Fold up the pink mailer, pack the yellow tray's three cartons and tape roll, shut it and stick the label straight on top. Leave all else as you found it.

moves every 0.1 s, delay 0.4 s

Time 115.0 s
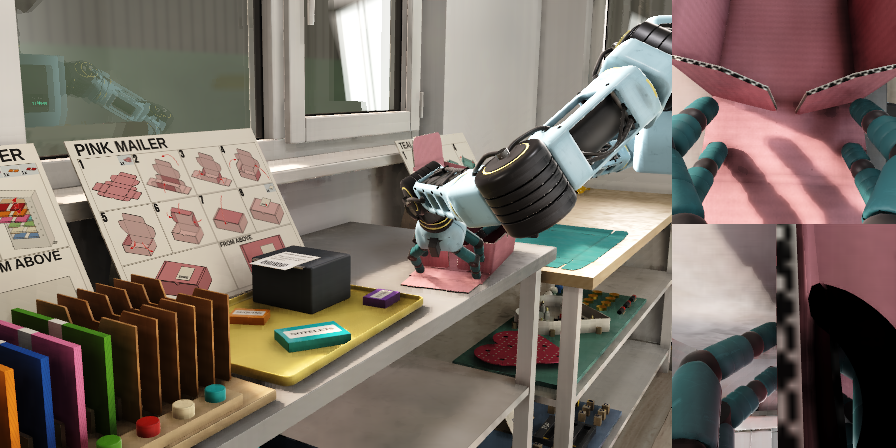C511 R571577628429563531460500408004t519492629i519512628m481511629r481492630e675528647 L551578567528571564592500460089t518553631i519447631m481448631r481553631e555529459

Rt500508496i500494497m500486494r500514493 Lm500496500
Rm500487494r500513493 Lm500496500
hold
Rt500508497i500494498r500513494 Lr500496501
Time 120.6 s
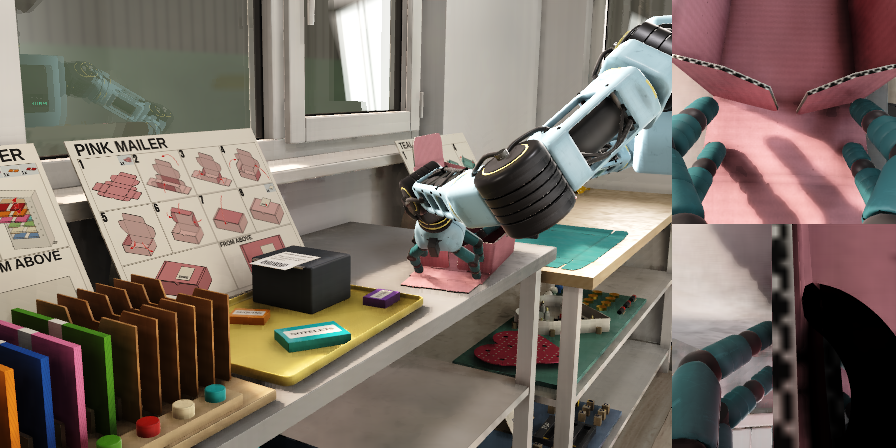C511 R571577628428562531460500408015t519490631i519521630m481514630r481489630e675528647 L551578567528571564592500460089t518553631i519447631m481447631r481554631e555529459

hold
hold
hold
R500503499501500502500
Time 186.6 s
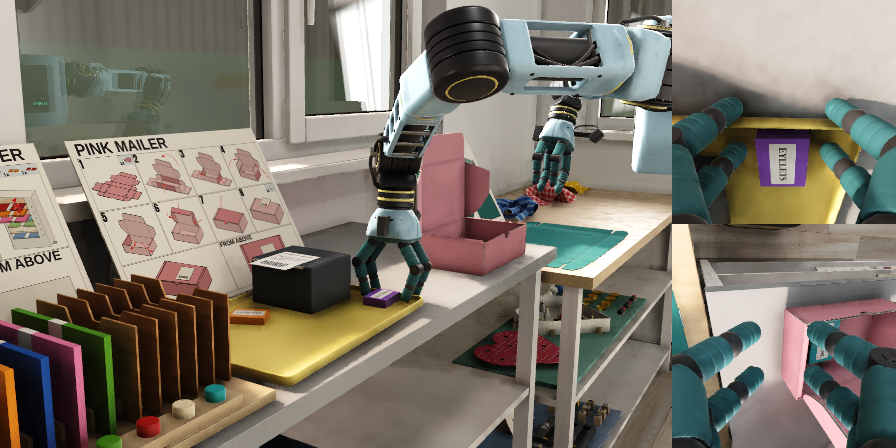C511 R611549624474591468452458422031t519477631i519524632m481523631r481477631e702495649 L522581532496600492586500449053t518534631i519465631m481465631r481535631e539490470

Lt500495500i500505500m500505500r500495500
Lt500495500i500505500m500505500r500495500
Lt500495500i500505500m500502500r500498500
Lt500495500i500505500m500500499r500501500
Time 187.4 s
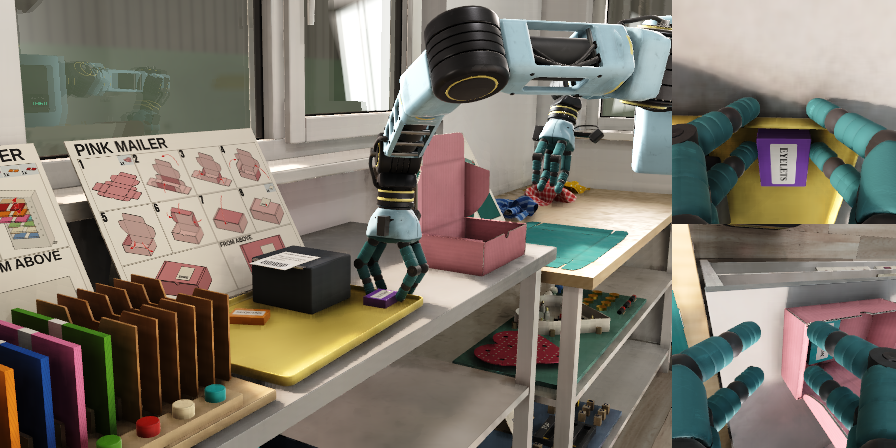C511 R611549624474591468452458422031t519477631i519524632m481523631r481477631e702495649 L522581532496600492586500449029t518522631i519476631m481473632r481527631e539490470

Lt500495500i500505500m500500499
Lt500495500i500505500
Lt500495500i500505500
Lt500495500i500505500
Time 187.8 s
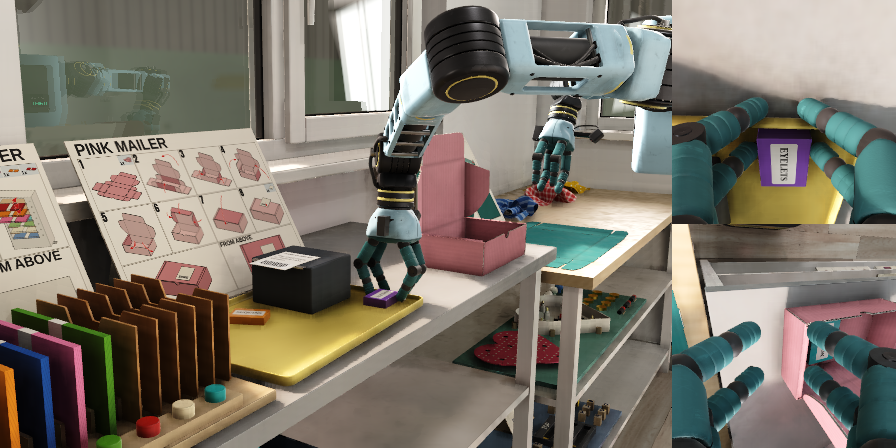C511 R611549624474591468452458422031t519477631i519524632m481523631r481477631e702495649 L522581532496600492586500449017t518516631i519482631m481472632r481528631e539490470

Lt500495500i500505500m500499501
Lt500495500i500505500
Li500505500
Lt500499499i500502499m500503499r500497499
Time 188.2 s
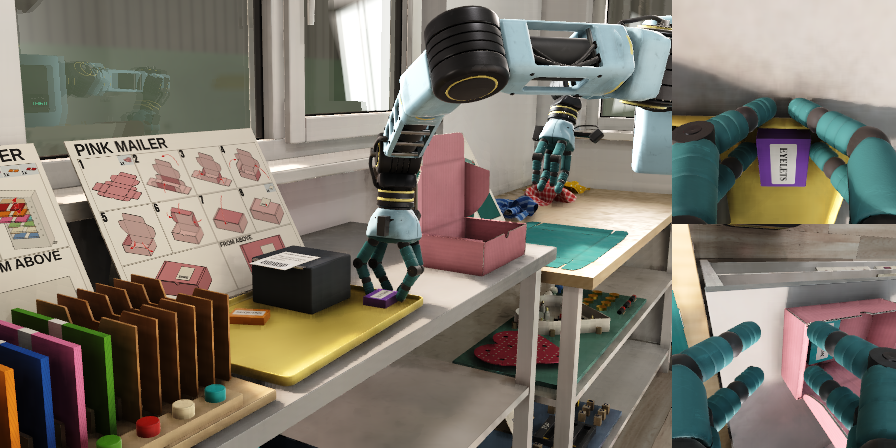C511 R611549624474591468452458422031t519477631i519524632m481523631r481477631e702495649 L522581532496600492586500449006t518510631i519488631m481472631r481527631e539490470

Lt500495497i500508496m500509498r500491498
Lt500498500i500504500m500505500r500495500
Lt500498499i500505498m500503499r500497499
Lt500497499i500506498m500505499r500496499
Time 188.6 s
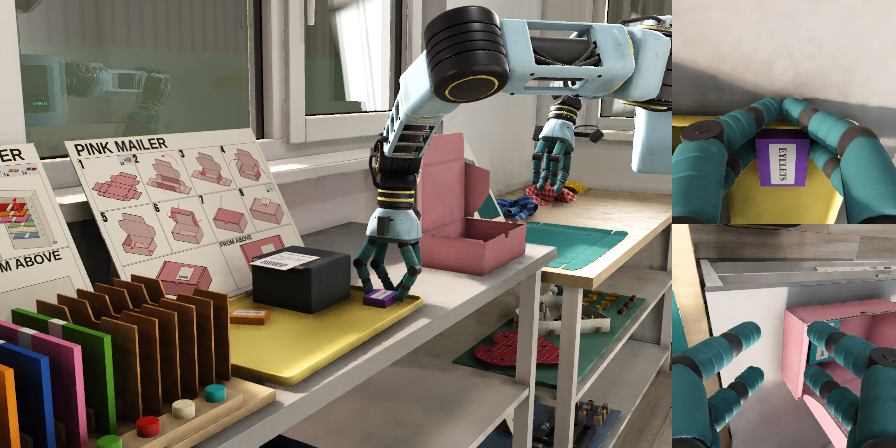C511 R611549624474591468452458422031t519477631i519524632m481523631r481477631e702495649 L522581532496600492586500449000t518505631i519492632m481471631r481527631e539490470

Lm500505499
hold
hold
hold
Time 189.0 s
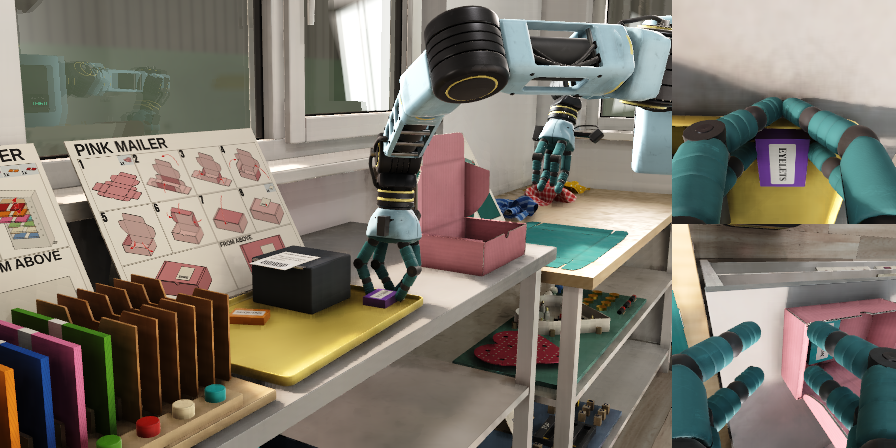C511 R611549624474591468452458422031t519477631i519524632m481523631r481477631e702495649 L522581532496600492586500449000t518506631i519493632m481473631r481526631e539490470

Li500505497
Lt500497498
Li500504498
Lt500498499
hold
Li500504498
hold
hold
hold
hold
hold
hold
Lt500498499
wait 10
Li500503498
hold
hold
hold
hold
hold
hold
L501497500
L501493500
L501489500
L501485499
L503480500
L505474500
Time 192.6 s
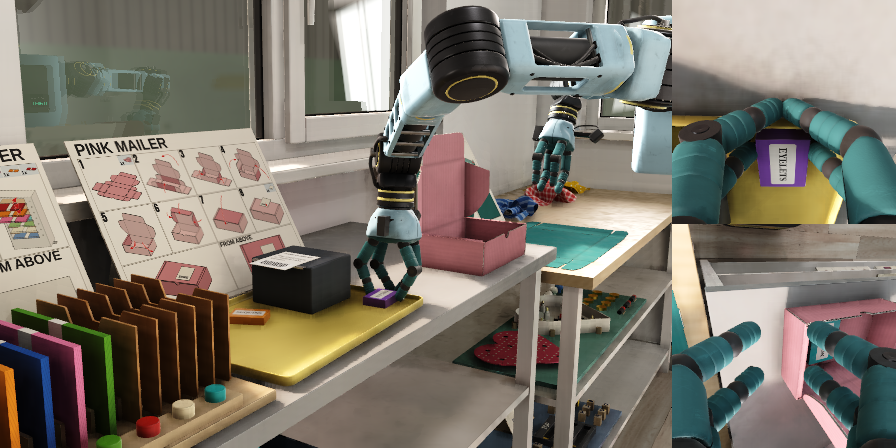C511 R611549624474591468452458422031t519477631i519524632m481523631r481477631e702495649 L522581532496600492586500449000t518506630i519492630m481473631r481526631e539490470

L506470500
L506470500
L504479500
hold
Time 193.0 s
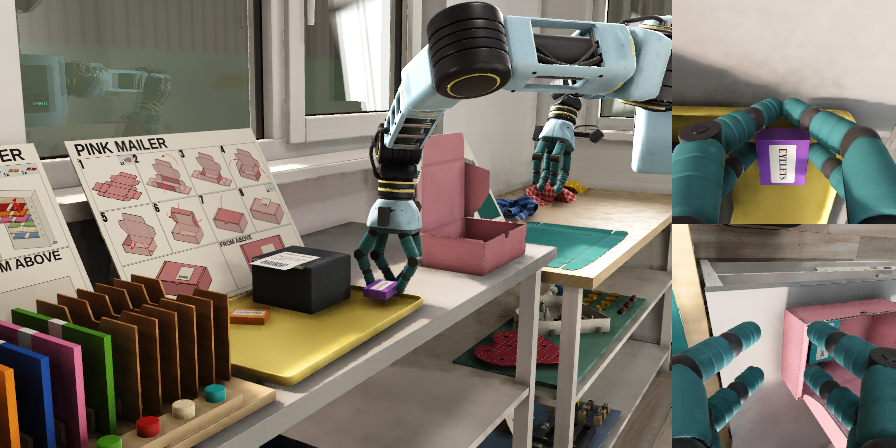C511 R611549624474591468452458422031t519477631i519524632m481523631r481477631e702495649 L522576532495600492586500449000t518506630i519492630m481473631r481526631e539489468

hold
hold
Li500504499
hold
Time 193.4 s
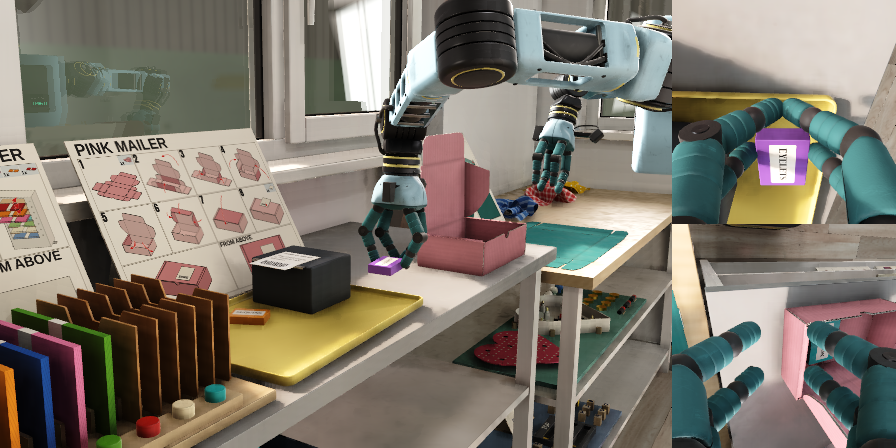C511 R611549624474591468452458422031t519477631i519524632m481523631r481477631e702495649 L524566532495600493586500449000t518506630i519492630m481473631r481526631e541486465

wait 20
L514494510501512500500t500499499
L527489520502524499500e497492511
L537484528502533499500
L539484529502535499500
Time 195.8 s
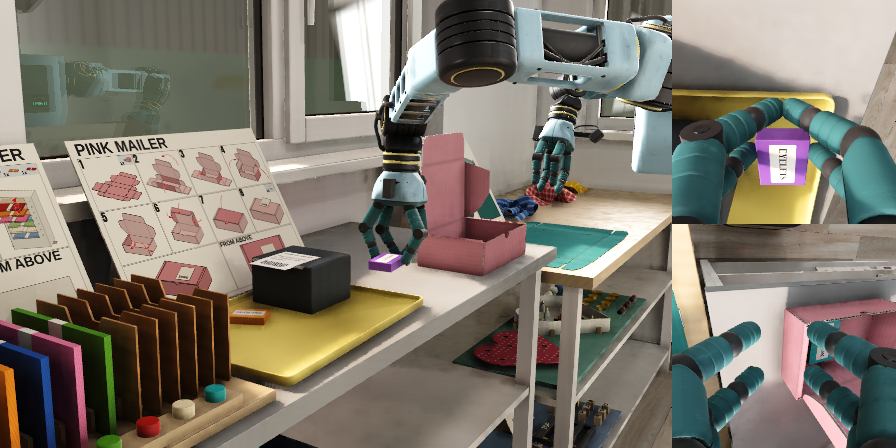C511 R611549624474591468452458422031t519477631i519524632m481523631r481477631e702495650 L524566532496600492586500449000t518506630i519493631m481473631r481526631e541486465

L538484529503535499500
L537484528503535499500
L536485528503536499500
L535487528502536499500e496490528
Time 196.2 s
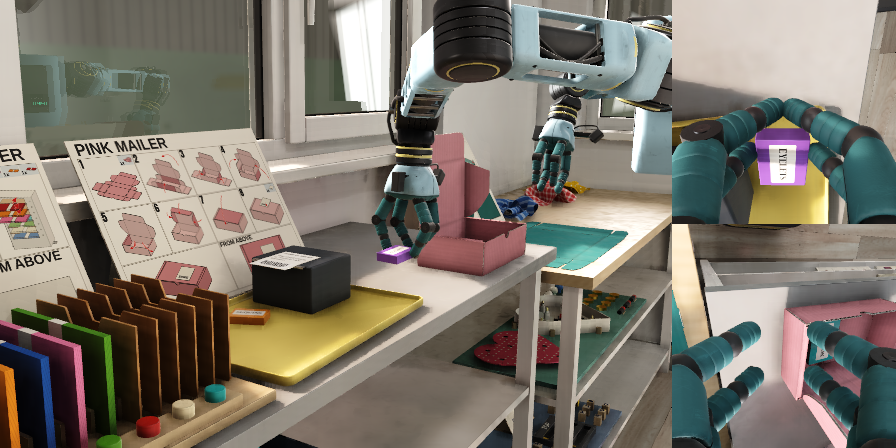C511 R611549624474591468452458422031t519477631i519524632m481523631r481477631e702495650 L531563537495600495573500432000t518506630i519493631m481473631r481526631e540484468

L534491530501535499500t500498499
L532494531500533499500
L531498533500532499500
L530500534500532500500
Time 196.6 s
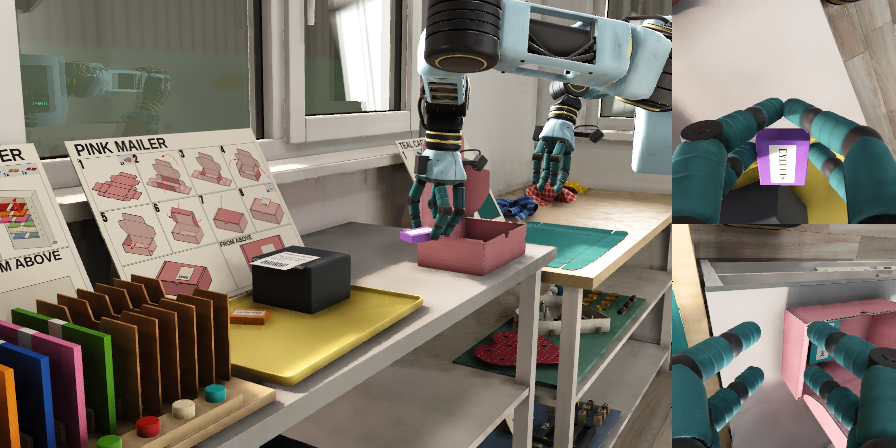C511 R611549624474591468452458422031t519477631i519524632m481523631r481477631e702495650 L543558548494600500539502408000t518506630i519493631m481473631r481526631e538482474

L529501535499532500500
L528501535499532501500e504499546
L526502535499531501500e506500544
L524503535500529501500e508501542
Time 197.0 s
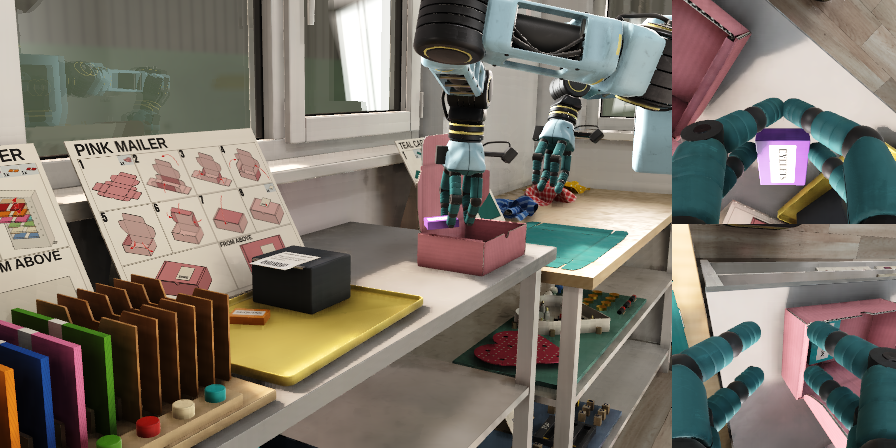C511 R611549624474591468452458422031t519477631i519524632m481523631r481477631e702495650 L555555559495600502499502400000t518506630i519493631m481473631r481526631e537479487

L518507535501522501500
L512511535501515502500
L505516533502508502500
L501521529502504502500
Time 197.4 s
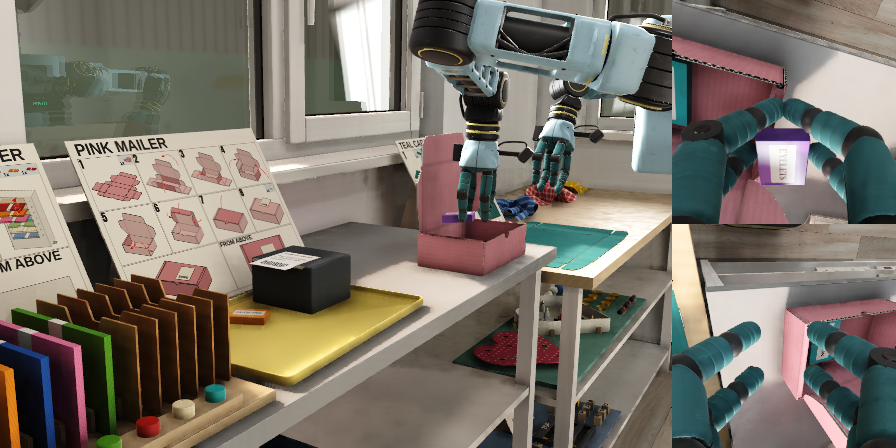C511 R611549624474591468452458422031t519477631i519524632m481523631r481477631e702495650 L564556571495600502462500407000t518506630i519493631m481473631r481526631e538479502

L498526521
L496531512502500501500
L496532504
L496530501
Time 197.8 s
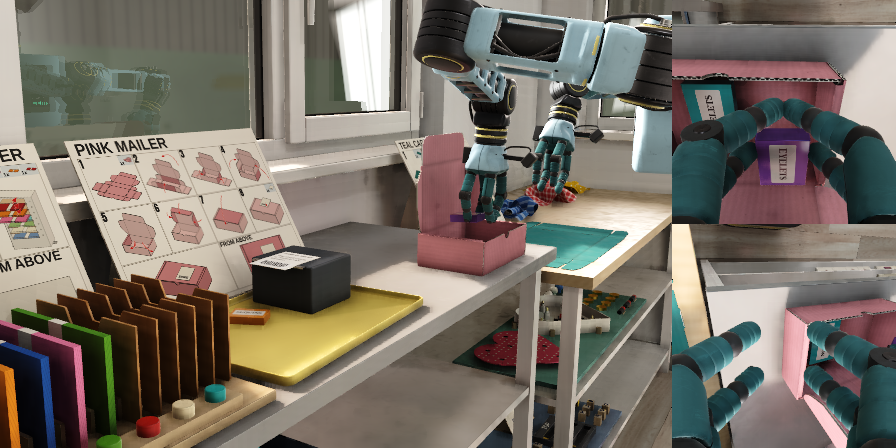C511 R611549624474591468452458422031t519477631i519524632m481523631r481477631e702495650 L569559583494600503443499418000t518506630i519493631m481473631r481526631e541481516

L497526499e502510505
L498523499e502510505
L499519499
L499517499
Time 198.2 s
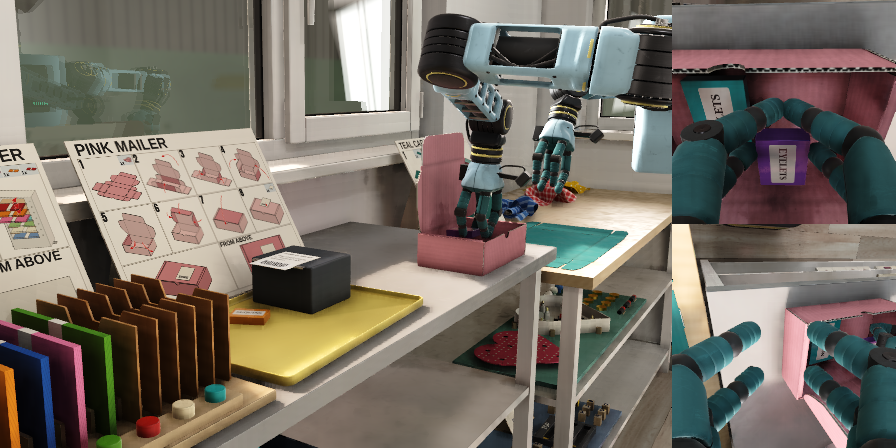C511 R611549624474591468452458422031t519477631i519524632m481523631r481477631e702495650 L568569590493600504441499419000t518506630i519493631m481473631r481526631e543488521

L500511499
hold
hold
hold
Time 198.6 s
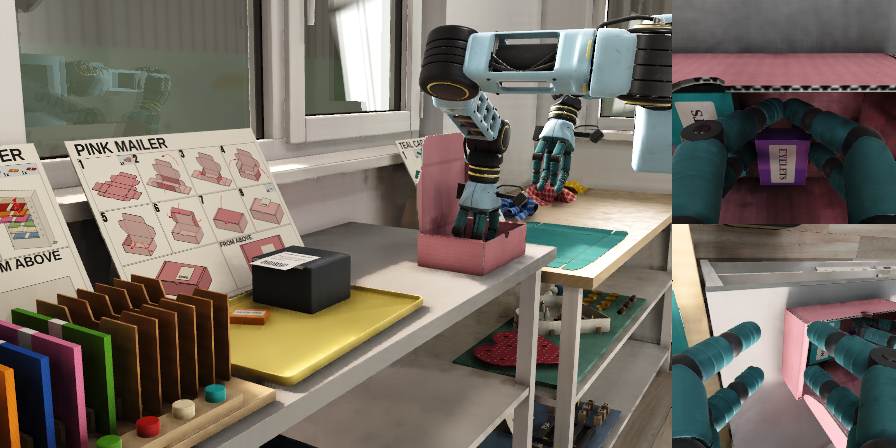C511 R611549624473591467452458423031t519477631i519524632m481523631r481477631e702494649 L567578590493600505442500419000t518506630i519493631m481473631r481526631e544491523

hold
hold
hold
hold
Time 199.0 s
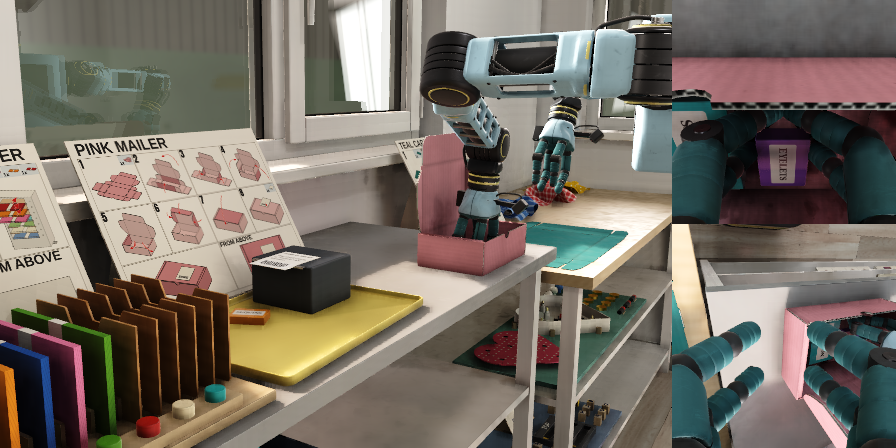C511 R611549624473591467452458423031t519477631i519524632m481523631r481477631e702494650 L567581590493600505442500419000t518506630i519493631m481473631r481526631e544493524

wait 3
Lt500499500i500502499m500504499r500496499
Lt500510502i500491501m500501500r500500499
L500499499t500522501i500478501m500496500r500505500
Lt500525500i500475500m500495500r500506500
Lt500522499i500479499m500494500r500506500
Lt500510499m500496500r500503500
Lt500502500i500496500m500498500
Lt500498500i500500501
Li500501500
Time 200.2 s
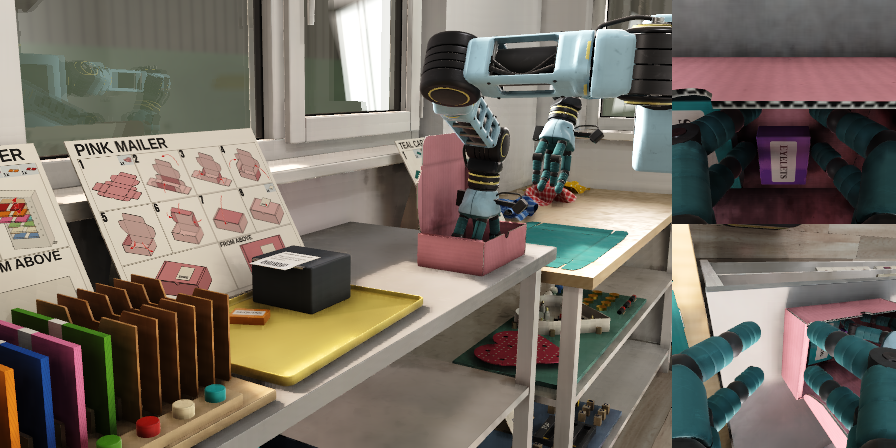C511 R611549624473591467452458423031t519477631i519524632m481523631r481477631e702494650 L567580590493600505442500419039t518528631i519473631m481470631r481530631e544493523

Li500501500
L500498499
hold
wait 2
L501487498
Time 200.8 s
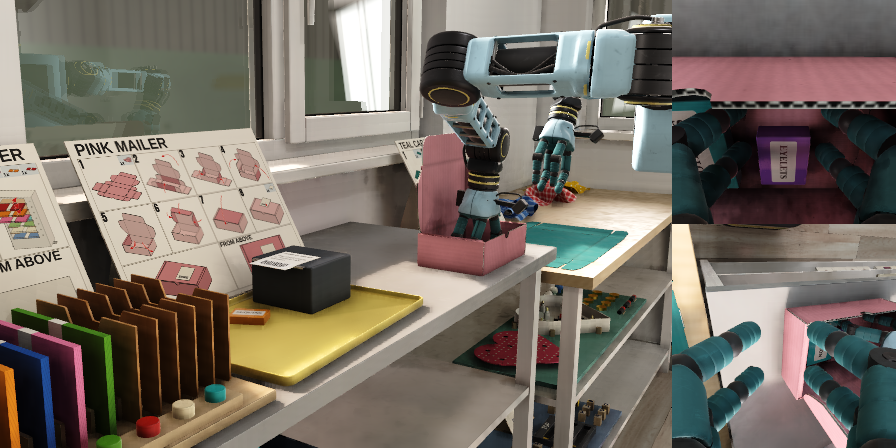C511 R611549624473591467452458423031t519477631i519524632m481523631r481477631e702494650 L567580590493600505442500419049t518533631i519467631m481467631r481532631e544493523

L501474498
L501457498499500498500
L502448495497500495500e497476490
L500446482496500494500
